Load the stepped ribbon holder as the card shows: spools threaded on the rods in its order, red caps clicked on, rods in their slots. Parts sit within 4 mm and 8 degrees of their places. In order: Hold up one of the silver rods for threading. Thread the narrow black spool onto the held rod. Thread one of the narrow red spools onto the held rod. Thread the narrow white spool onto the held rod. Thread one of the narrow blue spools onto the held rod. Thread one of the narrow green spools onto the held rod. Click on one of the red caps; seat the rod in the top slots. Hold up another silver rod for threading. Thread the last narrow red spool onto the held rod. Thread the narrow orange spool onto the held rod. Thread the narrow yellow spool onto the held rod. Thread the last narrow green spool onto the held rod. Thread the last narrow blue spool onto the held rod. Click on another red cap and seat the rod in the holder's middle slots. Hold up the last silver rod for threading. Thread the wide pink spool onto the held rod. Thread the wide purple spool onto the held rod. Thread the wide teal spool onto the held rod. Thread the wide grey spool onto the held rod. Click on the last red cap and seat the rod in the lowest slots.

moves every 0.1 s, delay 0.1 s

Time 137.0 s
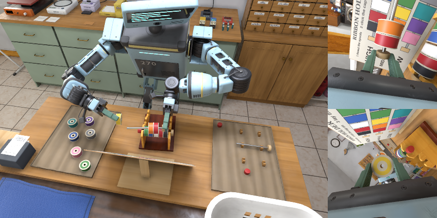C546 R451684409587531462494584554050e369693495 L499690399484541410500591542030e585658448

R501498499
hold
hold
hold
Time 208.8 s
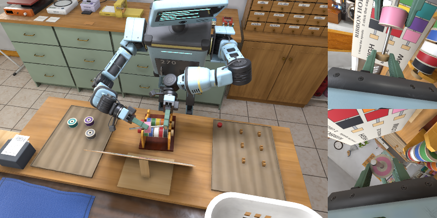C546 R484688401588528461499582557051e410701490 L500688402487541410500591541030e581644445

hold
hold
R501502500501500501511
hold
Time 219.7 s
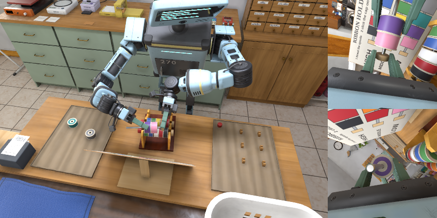C546 R484688401588529461499582557050e410701490 L497690400478540411497591541030e584647445

hold
R500500500500500500512
hold
hold
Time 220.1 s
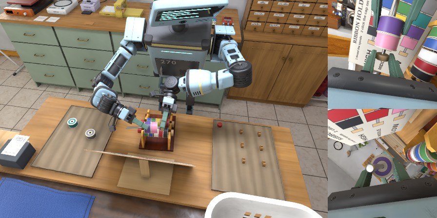C546 R484688401588529461498582557051e410701490 L497690400478540411497591541030e584647445

hold
hold
hold
R490497505 L513500500e513495501
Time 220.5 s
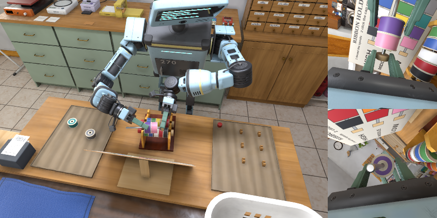C546 R484688401588529461498582557062e410701490 L497690400478540411497591541030e584647445

R478495511500500501500 L527500501
R466496516498498505500 L539499501
R458499519496496510500 L545499501
R453507521494493515500 L547501500e547498510
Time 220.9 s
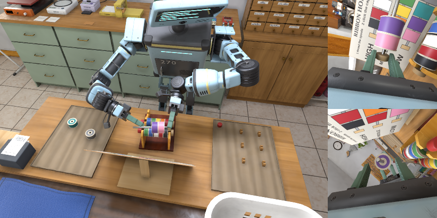C546 R475687405587531462495583556062e404699494 L507690401478540411497591541030e594646446

R451513521492491519500 L547501501e546499513
R450514521491491521500 L547500501e547501516
R450515521491491522500 L545500501e544501519
R450516521492491522500 L536500500e536502517
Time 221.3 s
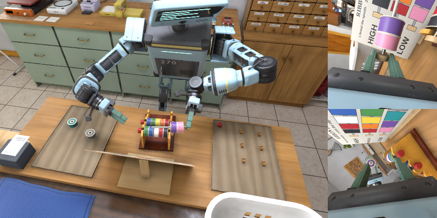C546 R454691414581549466468584544062e394693503 L528690401478540411497591541030e614646452

R450515520492491522500 L526500500e526502514
R449514519491491522500 L513499500e514499508
R449515520492491522500 L504500500
R449514520492491521500
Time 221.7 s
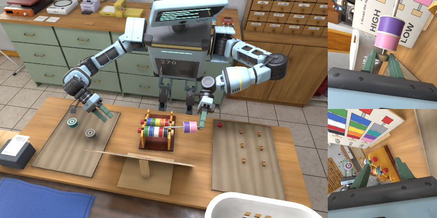C546 R431698422565568468437573526062e385688512 L540690402478540411497591541030e626646458

R449513519491491521500
R449513519491491522500
R449513519491492522500
R448513519492492522500
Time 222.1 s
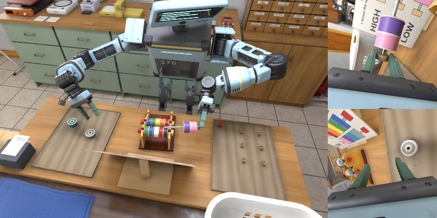C546 R409704430546582465414551507062e379682524 L540690402478540411497591541030e626646458

R448512519492491522500
R449511519491491521500
R451513518491491521500
R459521514493493517500
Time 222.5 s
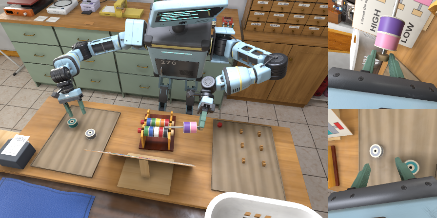C546 R386710438523587457403521490062e375674538 L540690401478540411497591541030e626646458

R470529510495495513500
R483529506
R494523502499499503500
R499513500
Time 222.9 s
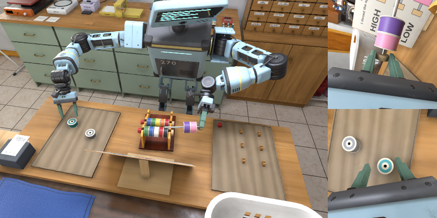C546 R372721443510587451402501481062e373668547 L540690402478540411497591542030e626646458

hold
hold
R501507501
R501515501
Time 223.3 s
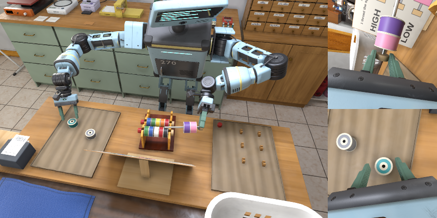C546 R372724443509587451402500480062e374668547 L540690402478540411497591541030e626646458

R500519501
R500519501
R500516500
R500513500
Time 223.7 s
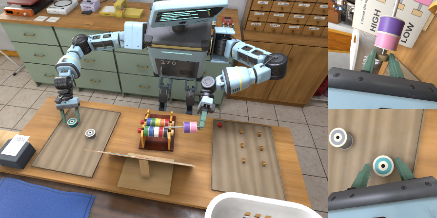C546 R372732443510587451402500481062e374671546 L540690402478540411497591542030e626646458

R500507500
hold
hold
R500500501500500500460
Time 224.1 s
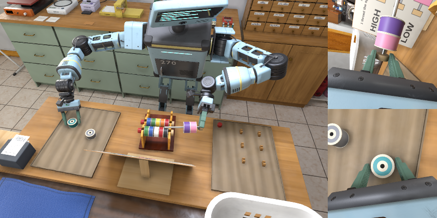C546 R372735443509587451402500481062e374672546 L540690402478540411497591541030e626646458

R500500500500500500460
R500500500500500500460
R500500500500500500490
R500500500500500500490
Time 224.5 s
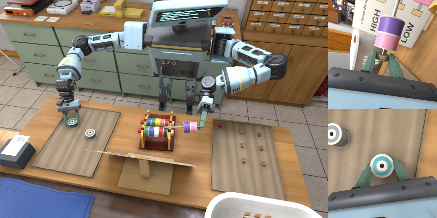C546 R372735443509587451402500481049e374672546 L540690402478540411497591541030e626646458

R500500500500500500490
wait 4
R501488500
R504476498501501498500
R515468494503503493500
R529469489505505488500
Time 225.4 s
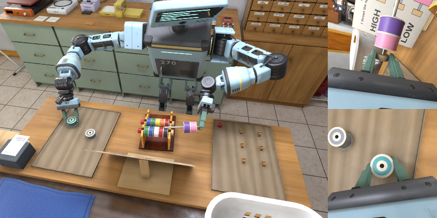C546 R373730443510587451402501481049e374670546 L540690402478540411497591541030e626646458

R541476484507507484500
R548483481508508480500
R551485479508508479500
R551484479508508479500
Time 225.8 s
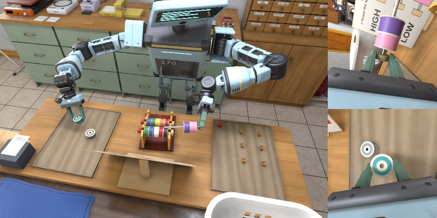C546 R389719437526587458403525492049e375678537 L540690402478540411497591542030e626646458

R551485480509508479500e511513467
R551485479509508479500e512510468
R550484479508509480500e514513470
R550484479508509480500
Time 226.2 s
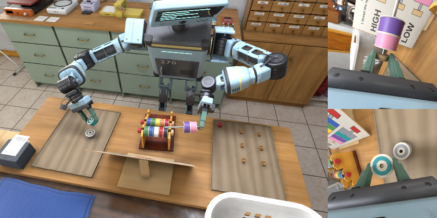C546 R412712428548581466416553509049e380685522 L540690401478540411497591541030e626645458

R550482479508509479500
R550483479508508479500
R550483478508508479500
R549482478508509479500
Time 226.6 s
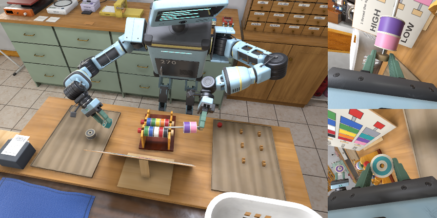C546 R434704419566568468438573527049e388691510 L540690402478540411497591542030e626646458

R549482478508509479500
R549482478508509480500 L499499501
R549482478508508480500 L491499500
R548482478508508480500 L483500499
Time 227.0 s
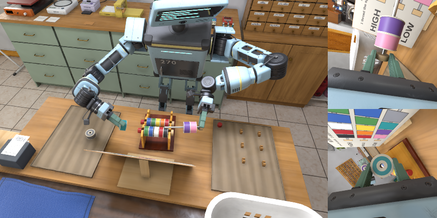C546 R456696410580550467467583545049e397695500 L540690402478540411497591542030e626646458

R546484480507508481500 L478500499
R544487484505507485500 L478499500
R536492491503504491500 L480499500
R526497497 L485500500
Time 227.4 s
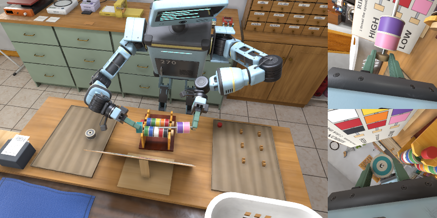C546 R477689402587531462495582556049e407700492 L531690401478540411497591542030e617646453

R514499500 L491500500500501501500
R505500500500500500500
R500500500
hold
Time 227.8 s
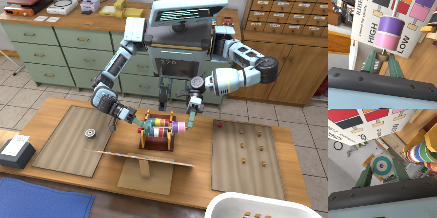C546 R484688401588529461498582557049e410701490 L527690401477540411497591542030e614646452

hold
L498499500
L497499500
L496499500
L495499499
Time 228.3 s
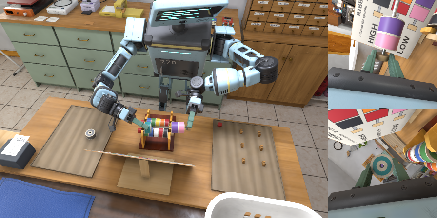C546 R484688401588529461498582557049e410701490 L526690401477540411497591542030e613646451

L495500499
L495500500e493498497
L495500501e493497498
L495499501
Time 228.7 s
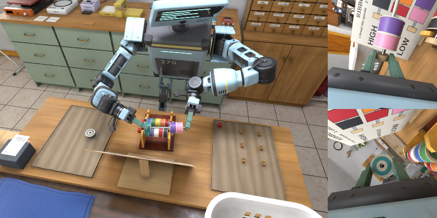C546 R484688401588529461498582557049e410701490 L524690401477540411496591542030e611646450

hold
L499500500
hold
hold
L489499500
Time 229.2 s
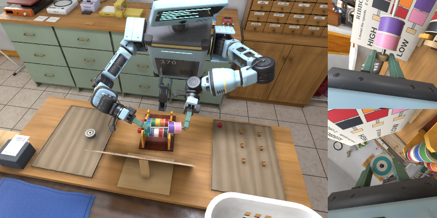C546 R484688401588529461498582557049e410701490 L523690401477540411496591542030e609645450

L477499500
L469500499
L466500499e465499492
L471500500
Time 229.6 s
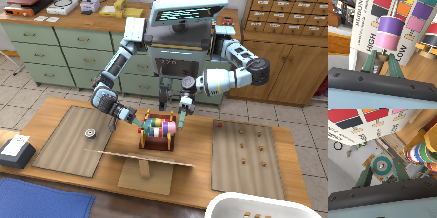C546 R484688401588529461498582557049e410701490 L515690400477540411497591542030e601646447

L479499500
L489498500
hold
hold
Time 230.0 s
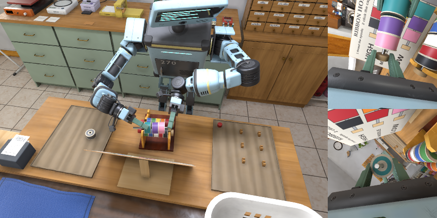C546 R484688401588529461498582557049e410701490 L505690400477540411497591542030e592646446

R500500500500500500513 L500500500
hold
hold
hold
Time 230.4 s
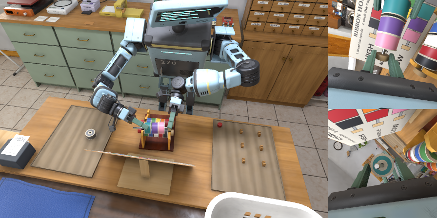C546 R484688401588529461498582557062e410701490 L505690400477540411497591542030e592646446

hold
hold
R489497505 L510500501
R477495510499500501500 L522500501
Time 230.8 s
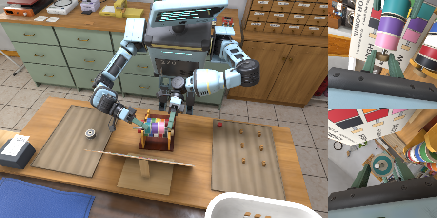C546 R484688401588529461498582557062e410701490 L505690400477540411497591542030e592646446

R466497515497497507500 L532500501
R459503518495494514500 L537500501e535497508
R456511517492491521500 L540499500
R456517515490489525500 L540499501
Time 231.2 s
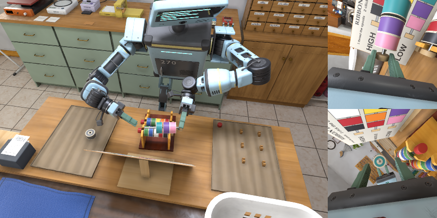C546 R467688408585539464483584551062e402698495 L520690401477540411497591541030e604645448

R456520514489489527500 L539501501
R456519514489489527500 L536500500e535502516
R455518514489488527500 L529500500e528499515
R454518513489488527500 L520500501
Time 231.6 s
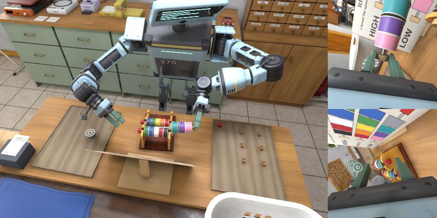C546 R448697413570564468443577530062e394690501 L536690401477540411497591541030e621646455

R454519512489489528500 L510500501
R454516512489489528500 L503498500
R454517513489489527500
R454516512489489527500
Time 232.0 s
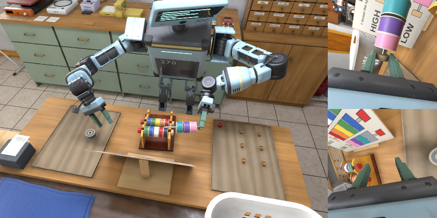C546 R428705418545582465413550506062e387685508 L540690401477540411497591542030e626646458

R454516512489489527500 L500500500
R456517511490490526500
R463524509491492522500
R473531507493493516500
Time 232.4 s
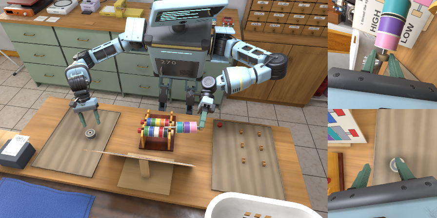C546 R408712423517587455402512486062e380682520 L540690401477540411497591542030e626646458

R485530504496496509500
R494523501
R499513500500500501500
hold
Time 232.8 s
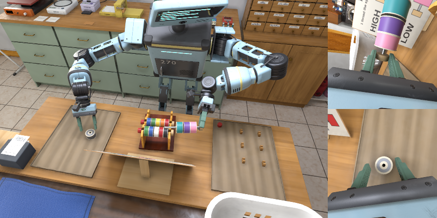C546 R402724424510587451402500481062e379683527 L540690401477540411497591542030e626646458

R501500500
hold
R500502500
R500511499
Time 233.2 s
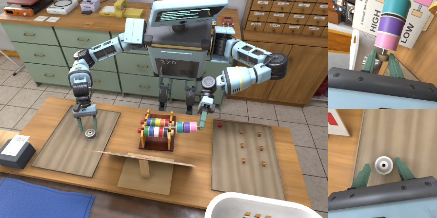C546 R403725424510587451402500480062e379683526 L540690401477540411497591542030e626646458

R500521499
R500524500
R500520500
R500512500
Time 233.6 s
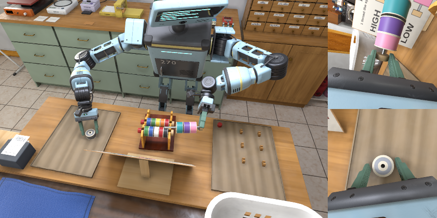C546 R403733424510587451402500481062e380685527 L540690401477540411497591542030e626646458

hold
hold
hold
R500500500500500500460
R500500500500500500460
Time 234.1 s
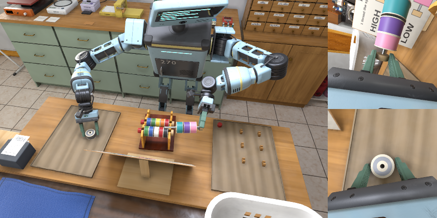C546 R403735424510587451402500481062e380687527 L540690401477540411497591542030e626646458

R500500500500500500460
R500500500500500500490
R500500500500500500490
R500500500500500500490
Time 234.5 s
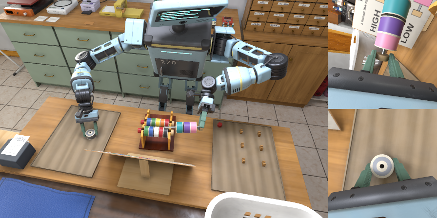C546 R403735424510587451402500481051e380687527 L540690401477540411497591542030e626646458

hold
hold
hold
hold
